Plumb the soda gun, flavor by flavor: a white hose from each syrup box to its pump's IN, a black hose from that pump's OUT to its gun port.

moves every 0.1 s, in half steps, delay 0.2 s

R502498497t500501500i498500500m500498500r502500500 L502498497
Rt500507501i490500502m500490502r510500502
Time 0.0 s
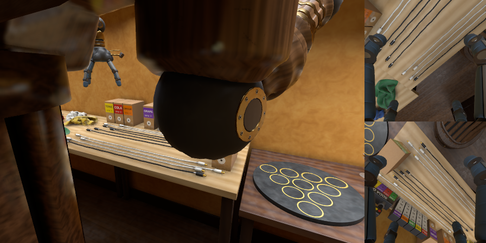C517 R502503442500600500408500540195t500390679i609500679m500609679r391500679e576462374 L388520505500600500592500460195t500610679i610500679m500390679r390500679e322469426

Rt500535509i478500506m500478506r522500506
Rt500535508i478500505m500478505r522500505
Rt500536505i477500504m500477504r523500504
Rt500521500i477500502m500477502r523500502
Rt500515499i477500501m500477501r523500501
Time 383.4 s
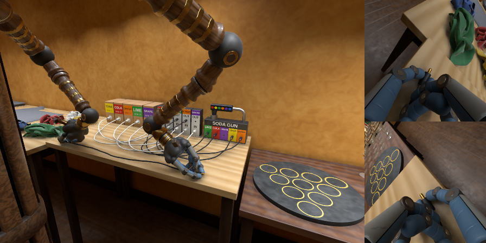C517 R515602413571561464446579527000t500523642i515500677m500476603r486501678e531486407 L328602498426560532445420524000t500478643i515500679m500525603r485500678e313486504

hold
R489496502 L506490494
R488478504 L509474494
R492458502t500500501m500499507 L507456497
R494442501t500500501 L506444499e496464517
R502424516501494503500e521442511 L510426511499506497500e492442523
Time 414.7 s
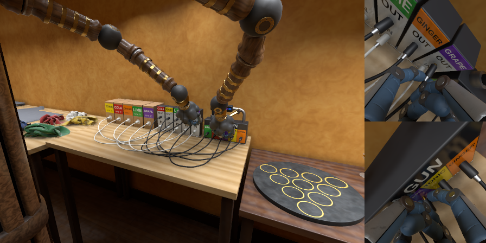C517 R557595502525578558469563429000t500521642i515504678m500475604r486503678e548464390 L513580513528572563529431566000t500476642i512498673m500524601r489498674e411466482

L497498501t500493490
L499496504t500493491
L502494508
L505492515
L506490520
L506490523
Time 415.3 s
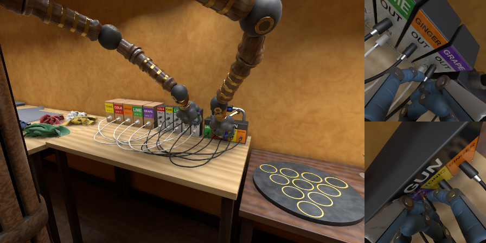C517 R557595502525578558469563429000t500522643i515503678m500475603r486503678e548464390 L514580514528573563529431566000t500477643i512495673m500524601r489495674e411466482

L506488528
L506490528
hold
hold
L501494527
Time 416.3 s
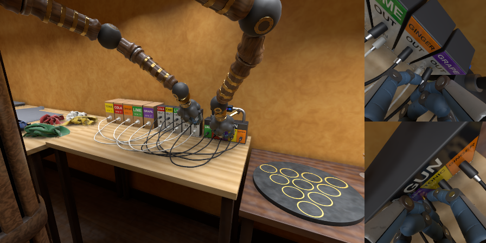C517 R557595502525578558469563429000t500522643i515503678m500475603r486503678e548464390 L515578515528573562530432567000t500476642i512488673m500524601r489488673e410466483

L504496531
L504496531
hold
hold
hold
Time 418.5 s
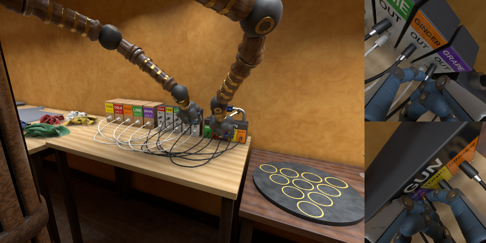C517 R557595502525578558469563429000t500522642i515503678m500475603r486503678e548464389 L514580514528572563529431566000t500477643i512499674m500524601r489499674e411466482

Li509500500r491500501
Lt500493490
Lt500493491i509500500r491500500
Lt500493491i507501502r492500502
Li499501503r498501503
Li494501501r504501502
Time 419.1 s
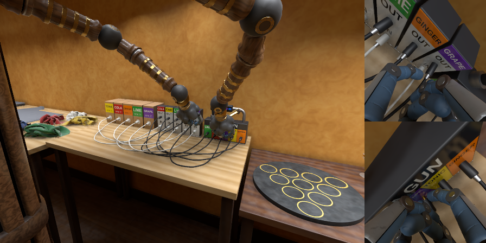C517 R557595502524578558469563429000t500522642i515503678m500475603r486503678e548464390 L514580513528572563529431566000t500476643i520499673m500525600r481499675e411466482

Lt500493488i492501500r506501501
Li496500502r503500501
Li500500503
Li502500503r500500501
Lt500493490
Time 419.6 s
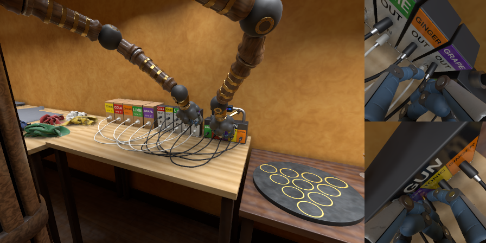C517 R557595502525578558469563429000t500521642i515503678m500475603r486503678e548464389 L514580513528572563529431566000t500477641i516500677m500524601r483500678e411466482

hold
Lt500493491
R498498499 L494482491
R493498488 L489460481t500493491
R490496479 L479446462
R488494475 L470444437e496458517
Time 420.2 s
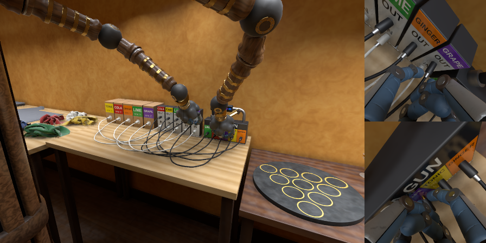C517 R557595501525578558469563429000t500522642i515501678m500475603r486500678e548464388 L513576511529572563529431566000t500477643i517500679m500525600r483500678e410463484

R483484467t500502503 L451446429499500502500t500492488e487454523
R480468461 L435446438495500504500e478454531
R482458455 L419448459491498506500e461452541
R484456449500502500500t500507489 L410448477488498507500t500493489e447448549
R492470432501508498500t500507489 L403450487486500507500t500493490e434446553
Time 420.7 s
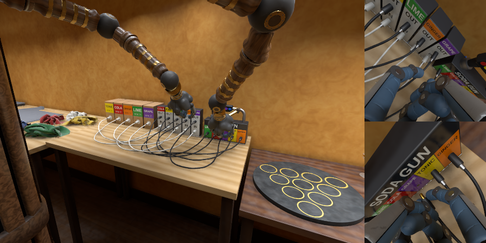C517 R553590492525577558469564429000t500520648i515500678m500476604r486499678e552460379 L499562496528575561531433568000t500476642i517500679m500525601r483500678e403450494

R501490415504518498500t500507489 L404450490486500507500t500493491
R509506403506522499500 L405450492486498507500
R511510400507524497500 L404452497486498507500
R511512400505524496500 L401458512487500508500e421448537
R510514404505524496500 L400466525487500508500t500493488e413450534
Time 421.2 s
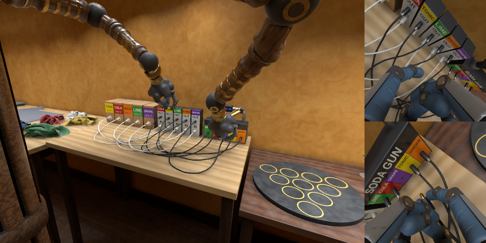C517 R554587469535575556460566437000t500522644i515500678m500475604r486499678e553464355 L473549493524583551534444576000t500477643i517500679m500524601r483500678e383435507

R510520418505522496500 L403472539486498507500e405456531
R507532435504516498500 L403478549487498506500e401460526
R503536459502510497500 L406478556490500505500t500493490
R500538481502504497500 L407482554488500507500
R497538493502502497500 L409482555488500507500t500493491
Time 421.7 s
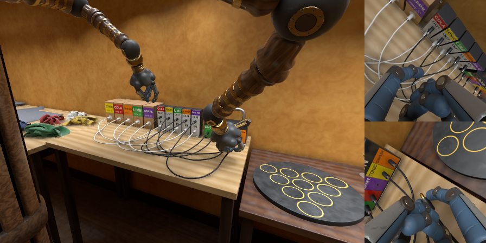C517 R557594449546572552452570447000t500521644i515500678m500475604r486499678e547476336 L448542504519589541536454581000t500476642i517500679m500525600r483500678e356422515

R497538498502500497500 L410480553490500505500e406454501
R497528498 L432486539492500504500
L469492515496498502500
Lt500493488
L499500497
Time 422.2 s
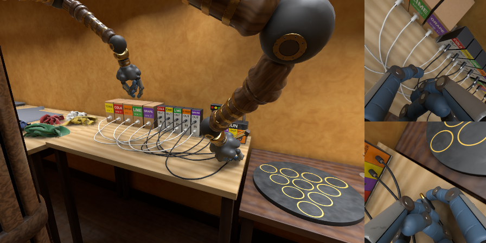C517 R557602448548570553453572448000t500522644i515500678m500475603r486499678e544484335 L429538515516593534538462584000t500477643i517500679m500524601r483500678e336414516

hold
Rt500504498 Lt500493490
Rt500507490i486500492r514500492
Rt500507488i505500500r495500500 Lt500493491
R498498499i507500500r493500500
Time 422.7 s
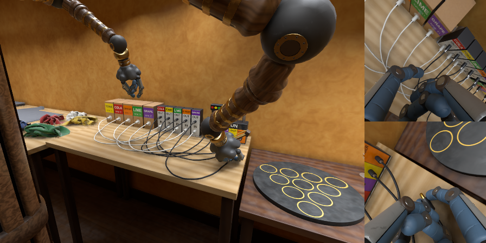C517 R557602448548570553453571448000t500521645i515500678m500476604r486499678e544483335 L429538515515593534538462585000t500476642i517500679m500525600r483500678e336414516

Rt500508487i509500500r491500500
Rt500508486i505500500r495500500
Rt500504497i499500501r501500501 Lt500493488
Rt500503501i495500501r504501501
Rt500502502i493500500
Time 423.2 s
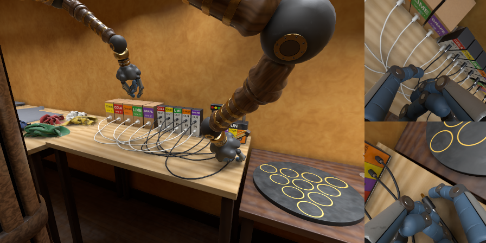C517 R558602448548570553453571448000t500522642i523500678m500475603r479499678e544483335 L429538515515593534538462585000t500477642i517500679m500524601r483500678e336414516

Rt500502501i491501499 Lt500493490
Rt500502500i495500500r504501499 Lt500493491
Rt500503499i499500500m500500509r504501499
Rt500504495i502500500r505501498 Lt500493491
Rt500504494i503501499r505501498
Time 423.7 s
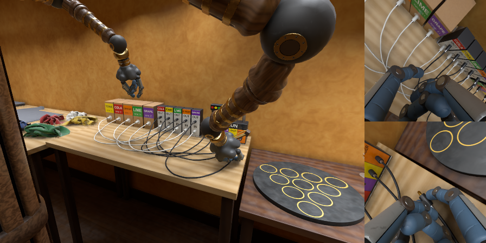C517 R557602448548570553453571448000t500520650i516500679m500476604r483500679e544483335 L429538515515593534538462585000t500476643i517500679m500525600r483500678e336414516

Ri503501499
R498498499503494499500r502501498 Lt500493488
R501498498504482498500r500501499
R502500497505478496500t500503497i498500500r497500500
R501504496509482494500t500503498i496499501r495499502 Lt500493490
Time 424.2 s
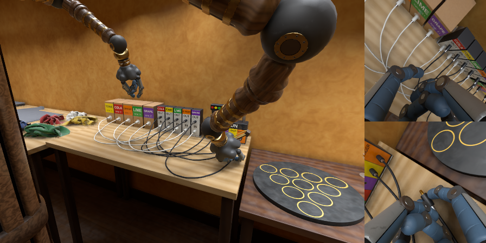C517 R558602449545569557457572446000t500521647i520501678m500475604r486500677e544483333 L429538515515593534538462585000t500476641i517500679m500525601r483500678e336414516

R498508496512490493500i497499500r497499501 Lt500493491
R498510496514496490500t500503498i496500500r499499501 Lt500493491
R497512498511498490500t500503500i497501500 Lt500493491
R498512499t500503499i497502499r501500500
R500512500503500499500t500505495i497502498
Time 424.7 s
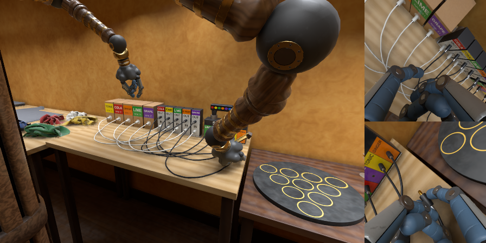C517 R558602448544561566467580449000t500519648i517499679m500475605r482499679e538489325 L429538514515593534538462585000t500477643i517500679m500525600r483500678e336414516

Rt500505494i497502497m500499508 Lt500493488
Ri498502497
Ri499502497
Ri500501499r513501495 Lt500493490
Rt500505497i490500498r519501488
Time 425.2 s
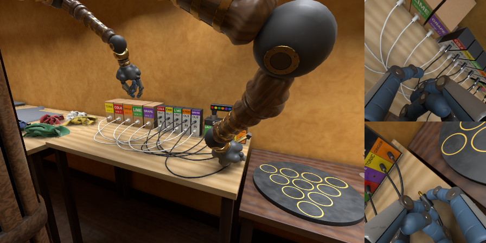C517 R558602449544561566467580449000t500520646i517500677m500475605r483499679e538489325 L429538515515593534538462585000t500476641i517500679m500525601r483500678e336414516

Rt500504498i481499488r519501488 Lt500493491
Rr519501488
Rt500504499i481500487r519503488
hold
Lt500493488
